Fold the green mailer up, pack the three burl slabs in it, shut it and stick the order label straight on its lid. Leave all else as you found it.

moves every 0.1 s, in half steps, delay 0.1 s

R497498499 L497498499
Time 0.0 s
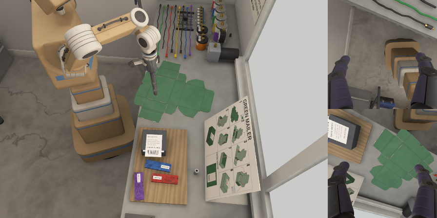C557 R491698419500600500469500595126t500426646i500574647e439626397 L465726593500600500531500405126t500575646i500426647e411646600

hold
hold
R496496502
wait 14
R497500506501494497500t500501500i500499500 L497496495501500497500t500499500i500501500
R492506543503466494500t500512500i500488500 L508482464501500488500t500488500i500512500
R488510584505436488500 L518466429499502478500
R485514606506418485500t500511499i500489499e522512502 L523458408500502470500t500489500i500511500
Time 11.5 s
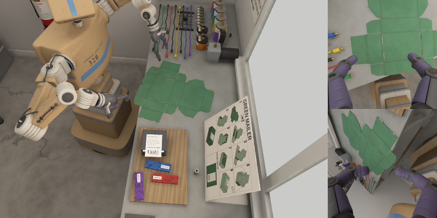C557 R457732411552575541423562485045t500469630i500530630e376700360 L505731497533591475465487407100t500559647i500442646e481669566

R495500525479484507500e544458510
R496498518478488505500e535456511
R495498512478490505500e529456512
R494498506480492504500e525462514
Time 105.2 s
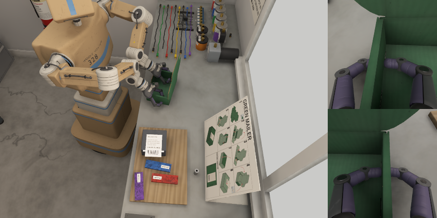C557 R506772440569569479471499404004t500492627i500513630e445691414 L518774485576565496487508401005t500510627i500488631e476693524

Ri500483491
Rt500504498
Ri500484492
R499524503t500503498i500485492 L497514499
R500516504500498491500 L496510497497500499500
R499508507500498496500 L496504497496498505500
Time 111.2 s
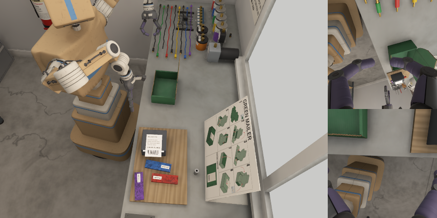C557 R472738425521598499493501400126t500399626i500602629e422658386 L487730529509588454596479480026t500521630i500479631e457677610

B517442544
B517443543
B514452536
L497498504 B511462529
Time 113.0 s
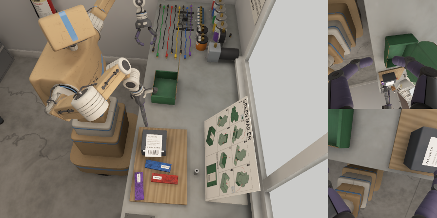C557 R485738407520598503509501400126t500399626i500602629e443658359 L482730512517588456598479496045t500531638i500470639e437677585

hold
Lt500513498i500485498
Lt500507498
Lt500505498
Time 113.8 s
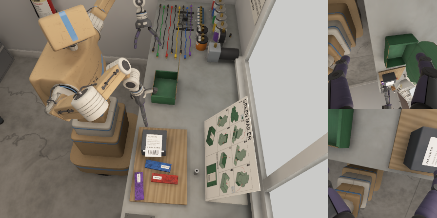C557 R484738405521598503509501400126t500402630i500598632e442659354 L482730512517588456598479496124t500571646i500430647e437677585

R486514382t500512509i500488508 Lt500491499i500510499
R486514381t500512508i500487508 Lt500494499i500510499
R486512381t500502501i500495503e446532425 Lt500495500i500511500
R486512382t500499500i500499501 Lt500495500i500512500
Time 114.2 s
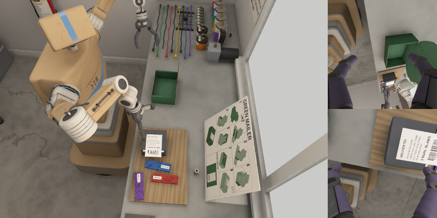C557 R482741384521598503509502400126t500416640i500585640e434664340 L482730512517588456598479496100t500559646i500443647e437677585

R486512385497502499500t500502501i500497502 Lt500494500i500512500
R485514383t500504502 Lt500492500i500512500
R486512381t500502501i500499501 Lt500492500i500512500
R488512381t500506503i500490504 Lt500492500i500512500
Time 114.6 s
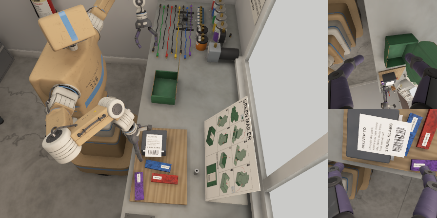C557 R479744359521598503509501400126t500419642i500581643e422673326 L482730512517588456598479496079t500552646i500456647e437677585

R488512381t500499500i500500501 Lt500492500i500512500
R487512380t500504502i500491504 Lt500492500i500512500
R487510380t500500501i500501500 Lt500491500i500512500
R489508395496502500500t500500501i500502499 Lt500488500i500505500
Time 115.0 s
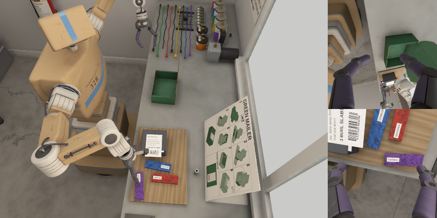C557 R477747335521598504509502400126t500421643i500577645e412681319 L482730511517588456598479496055t500542646i500470647e437677585

R493502436t500499500i500504498 Lt500488500i500505500
Lt500488500i500503500
R499494498 Lt500499500
Lt500497499i500509498
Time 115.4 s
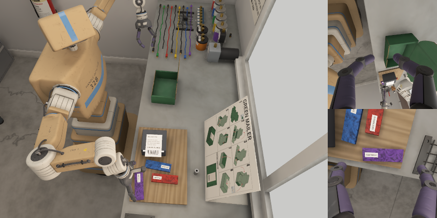C557 R475749321520598502508501400126t500421644i500578644e408683318 L482730511517588456598479496032t500526646i500478647e438677585

R501506502 Lt500499500i500501500
R510538501 Lt500493499i500506498
R517570502 Lt500500501i500497501
R513584500e517538493 Lt500499500i500501500
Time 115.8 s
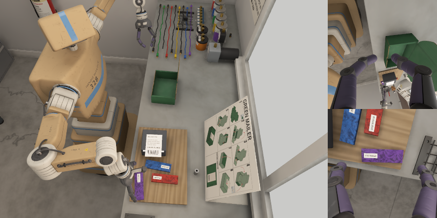C557 R476752321520598502508500400126t500421644i500578644e409684318 L482729512517588456598479496026t500524646i500482646e438677585

R507576501t500510502i500493502e511544492 Lt500499500i500496501
R500554500t500516502i500489502 Lt500497500
R498530501i500490502
R496510502t500507501i500485501
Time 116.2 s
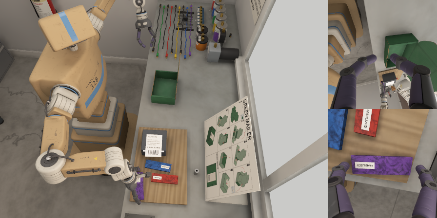C557 R478768320520598501508500400126t500430646i500573645e412691316 L482730511517588456598479496026t500523646i500480646e438677585

Rt500500502i500491503
R498502501t500506504i500482505
R498502501t500515505i500475506
R498492501t500516504
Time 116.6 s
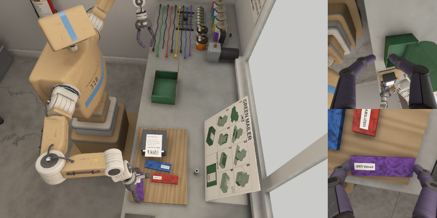C557 R478769320521598502508501400120t500431647i500568646e411692316 L482730511517588456598479496026t500521646i500479646e438677585

R499460503t500518503i500475504
R499426503
R497406504
R499406510t500516503
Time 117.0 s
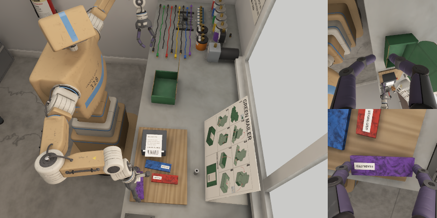C557 R478760320521598502508500400119t500432647i500567647e411688317 L482730511517588456598480496026t500521646i500479646e438677585

R504410525
R510424547500502500500e513432529
R514448577500504500500e521442530
R519470599500506500500
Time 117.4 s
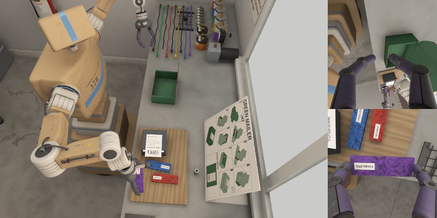C557 R480743327521598501507500400119t500431647i500567647e413676322 L482730511517588456598480496026t500521646i500479646e438677585

R521486607
R523492610501504502500
R523494610503506501500
R522494608502506499500
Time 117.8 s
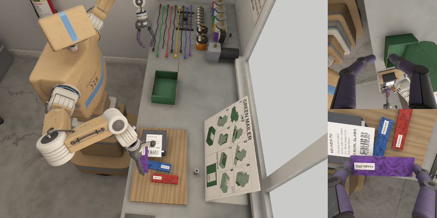C557 R484741346520598500504499400119t500431647i500567647e420671327 L482730512517588456598479496026t500521646i500479646e438677585

R521492611502506499500e555468556
R523492610502504499500e555468564
R523494610502504499500
R522494608502504499500
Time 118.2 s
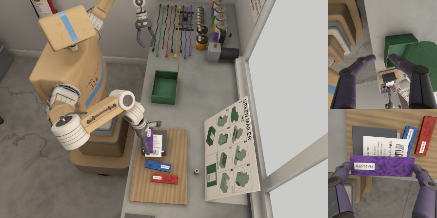C557 R490740369520598499500499400119t500431647i500567647e432664338 L482730512517588456598479496026t500521646i500479646e438677585

R523492606502506499500
R522492604502506499500
R522494608502504499500
R522494608502504499500
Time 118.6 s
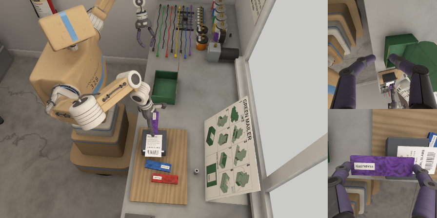C557 R495739391520598498495499400119t500431647i500567647e443660354 L482730512517588456598479496026t500521646i500479646e437677585

R523492606502506499500
R523492606502506499500
R522492604502504499500e521502607
R518494592502504499500e512504598
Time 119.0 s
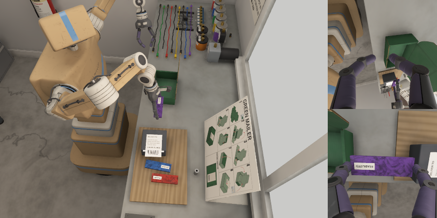C557 R500738414520598498492499400119t500431647i500567647e451660374 L482730512517588456598479496026t500521646i500479646e437677585

R510496556
hold
hold
hold
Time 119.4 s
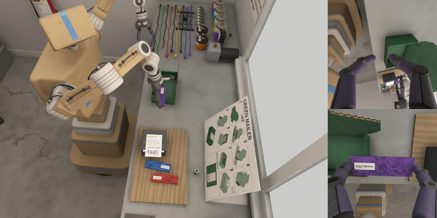C557 R503738426520598498490500401119t500431647i500567647e453660387 L482730512517588456598479496026t500521646i500479646e438677585

hold
R497496499
R498496496
Rt500517503i500476503
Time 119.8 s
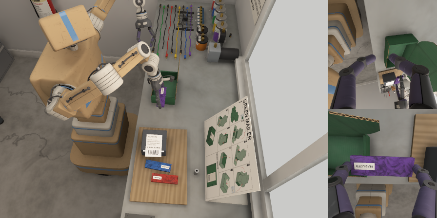C557 R503738426520598498490500401119t500431647i500567647e453660387 L482730512517588456598479496026t500521646i500479646e437677585

hold
hold
hold
B500505500
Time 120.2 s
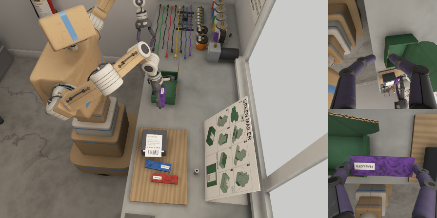C557 R503737426520598498490500401119t500432647i500568647e453660387 L482730512517588456598479496026t500521646i500479646e437677585

B499517499
B498532499
B497544498
B497553498
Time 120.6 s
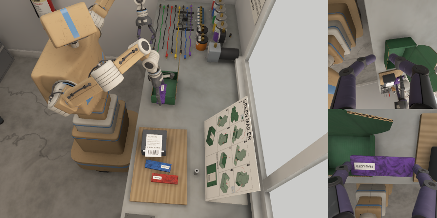C557 R503738437520598498490500401119t500432647i500568647e452660398 L483730523517588456598479495026t500521646i500479646e438678597

B497556498
B497555499
B497547499
B498536499
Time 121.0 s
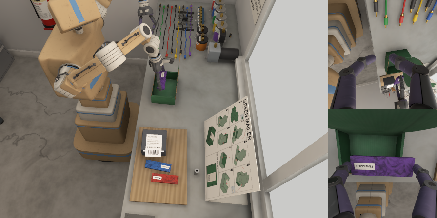C557 R504737459520598498489500401119t500432647i500568647e453660420 L483730545516588456598479495026t500521646i500479646e439677618

B499521499
hold
hold
hold
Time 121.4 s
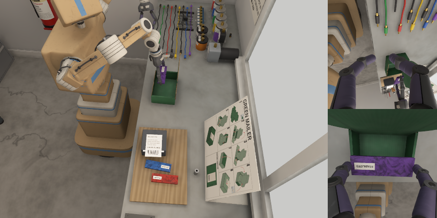C557 R504738463520598498489500401119t500432647i500568647e453660424 L484730550516588456598479495026t500521646i500479646e440677623

hold
hold
hold
hold
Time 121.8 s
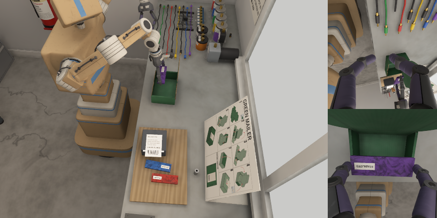C557 R504737464520598498489500401119t500432647i500568647e453660425 L484730550516588456598479495026t500521646i500479646e439677624

hold
hold
hold
R508542498
R519586497
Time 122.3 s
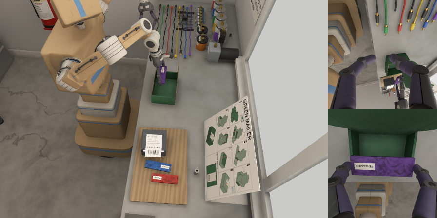C557 R504738464520598498489500401119t500432647i500568647e453660425 L484730550516588456598479495026t500521646i500479646e439677624

R519604497
R510590497
R499586498
R496580497
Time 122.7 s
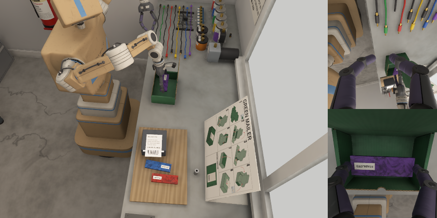C557 R508758463520598498489500401119t500432647i500568647e461673425 L484730550516588456598479495026t500521646i500479646e439677624

R497566499
R499540498t500513502i500482503
R496518497t500504501i500494501
R496504497t500499500i500501500
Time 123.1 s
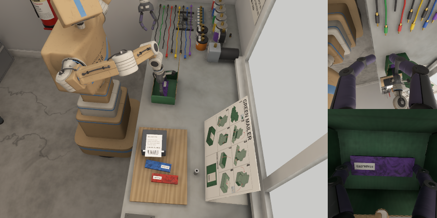C557 R508770463520598498489500401119t500432647i500568647e464679425 L484730550516588456598479495026t500521646i500479646e439677624

Rt500497500i500503500
Rt500495500i500505500
Rt500494499i500506500
Rt500494499
Rt500496499i500501500
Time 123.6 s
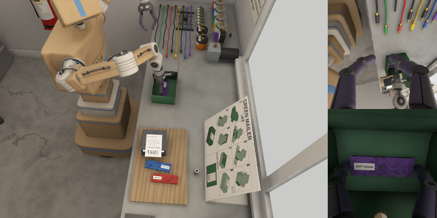C557 R508771463520598498489500401126t500426646i500574646e464679425 L484730550516588456598479495026t500521646i500479646e439677624

Rt500499499
Rt500501500
Rt500502500
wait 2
R497456499
R497414499
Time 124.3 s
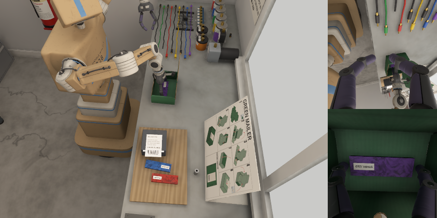C557 R508771463520598498489500401126t500424645i500575646e464679425 L484730550516588456598479495026t500521646i500479646e439677624

R495392496500504500500
R491400491501512502500t500497498i500504498
R483422486504532503500
R475450479505550504500t500497499e480470497
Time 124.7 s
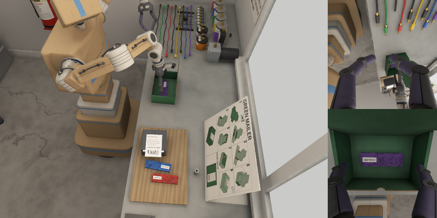C557 R507752463520598498485501401126t500424645i500575646e459669424 L484730550516588456598479495026t500521646i500479646e439677624

R468470474506558506500i500501499e484476495
R467478472507560505500e484476491
R470484473508560507500e489484488
R470486473507560508500e491490487
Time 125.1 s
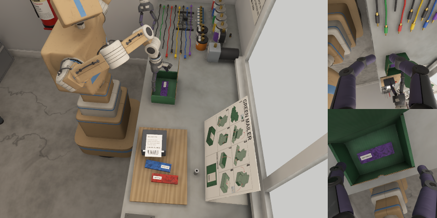C557 R501744458515599495445504417126t500421644i500578644e454662421 L484730550516588456598479495026t500521646i500479646e439677624

R470486473507560508500e490488485
R468484474507560505500e490490481
R468484474507560505500e488488477
R467486472507560508500e488490477
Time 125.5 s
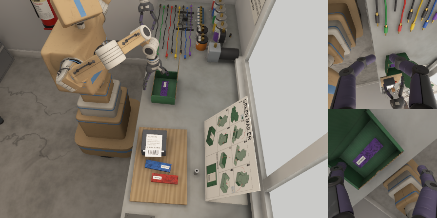C557 R495742453509599495418505443126t500421644i500578644e452660417 L484730550516588456598479495026t500521646i500479646e439677624

R470484473506560506500e490492473
R470486473507560505500e487492471
R468484474507560505500e483490468
R471486475506554506500e486496469
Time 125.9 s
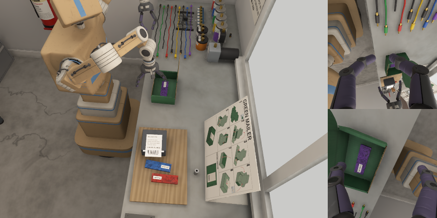C557 R489739448504600497401503484126t500421644i500578644e449657411 L484730550516588456598479495026t500521646i500479646e439677624

R480490484505536504500
hold
hold
R499498498
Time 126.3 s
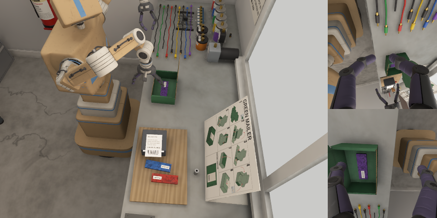C557 R485737445501600500401501510126t500421644i500578644e446657406 L484730550516588456598479495026t500521646i500479646e439678624

B500499500
B501493500
B503480500
B506466499
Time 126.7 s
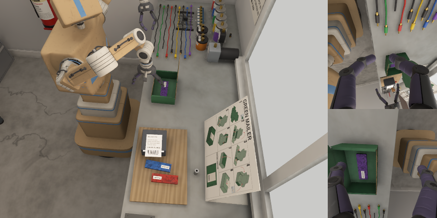C557 R485737445500600500401500510126t500421644i500578644e446657405 L484730549516588456598479495026t500521646i500479646e440677623

B508453499
B509445499
B509440499
B510438499
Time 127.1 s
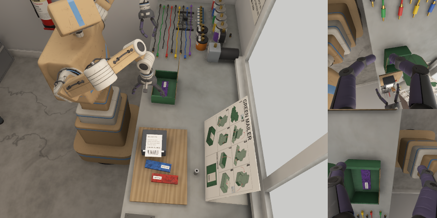C557 R487738426500600500401500510126t500421644i500578644e448657386 L485730530516588456598479494026t500521646i500479646e442677604

B510440499
B508447499
B506458499
B505471499
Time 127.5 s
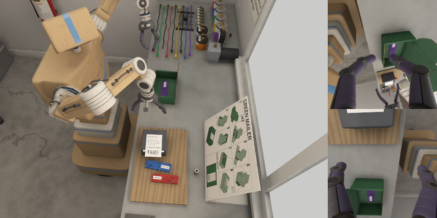C557 R488738401500600500401500510126t500421644i500578644e449657362 L487730505516589456598480494026t500521646i500479646e443678580

B503486499
hold
hold
hold
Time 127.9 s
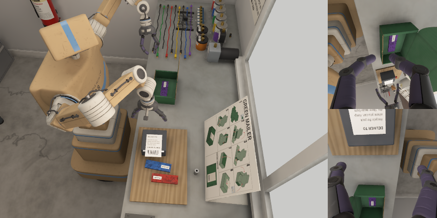C557 R489738393500600500401500511126t500421644i500578644e450657354 L488730498516588456598480494026t500521646i500479646e444678572

hold
R514506447
R530514400
R535520372
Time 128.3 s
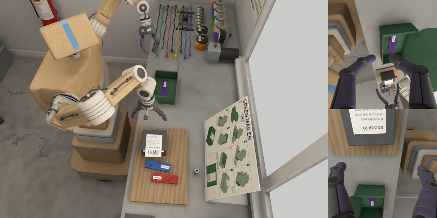C557 R490738391500600500401500511126t500421644i500578644e449657353 L488730498516588456598479494026t500521646i500479646e444677572

R535520375
R536520374
R535518376
R536518378e506518485
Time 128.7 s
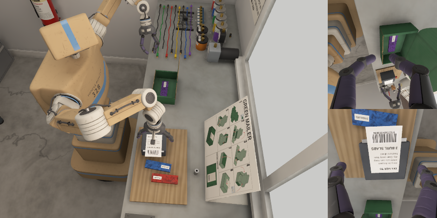C557 R498742364500600501401500511126t500421644i500578644e448662342 L488730498516588456598479494026t500521646i500479646e444678572

R539518374e515522494
R538518377e527536499
R534516386e537546505
R521510425
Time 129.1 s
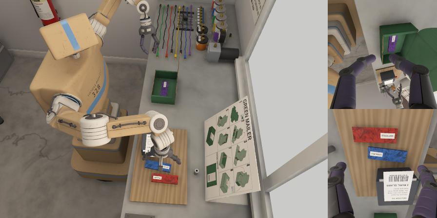C557 R506747336500600501401500511126t500421644i500578644e452670339 L488730498516588456598479494026t500521646i500479646e444678572

R507502471
R499498498497498499500
hold
hold
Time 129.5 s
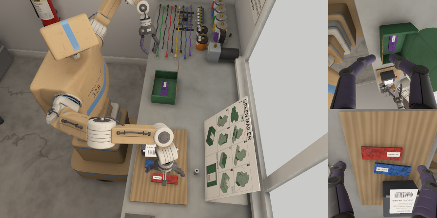C557 R508748329500600500400500510126t500421644i500578644e453671339 L488730498516588456598479494026t500521646i500479646e444678572

hold
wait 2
R496498502
hold
hold
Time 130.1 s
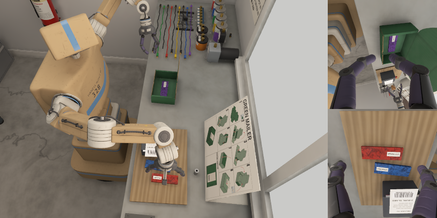C557 R508748330500600500400500510126t500421644i500578644e453671339 L488730498516588456598479494026t500521646i500479646e444678572

hold
R497534499
R498570496e511548474
R497588495
R496580497t500508502i500496502
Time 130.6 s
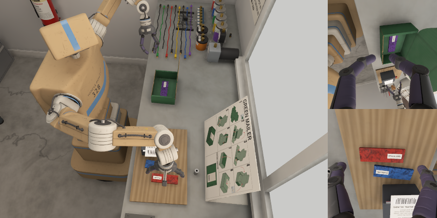C557 R508756329500600500400500510126t500421644i500578644e454675337 L488730498516588456598479494026t500521646i500479646e444678572

R496560500t500515502i500490502
R496536502
R498516501t500509500i500488501
Rt500499501i500494502
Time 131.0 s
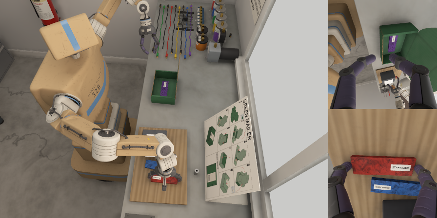C557 R508769329500600500401500510122t500432646i500571646e455683333 L488730498516588456598479494026t500521646i500479646e444678572

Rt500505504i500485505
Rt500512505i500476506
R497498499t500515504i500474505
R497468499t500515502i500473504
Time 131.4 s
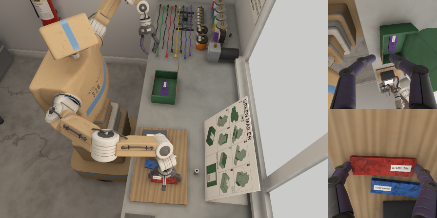C557 R508769329501600500401501510120t500432647i500569646e455683333 L488730498516588456598479494026t500521646i500479646e444677572

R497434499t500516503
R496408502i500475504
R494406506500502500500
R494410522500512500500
